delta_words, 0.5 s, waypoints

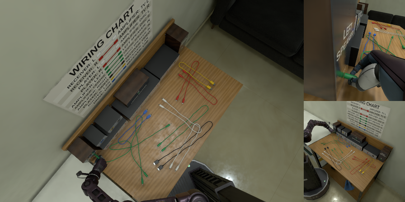R -331 1197 -58, -36 86 36, 71 0 71, 0, tips 10 31 104, 13 49 105, 6 38 53, -9 36 48, -18 35 43. Base. Camera 1240, 0 97 24, 100 0 0

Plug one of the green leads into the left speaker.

R left 11 down 2 away 1 tipaway 0t506527487i506473486m500499501r500500500l500500500 B500500500
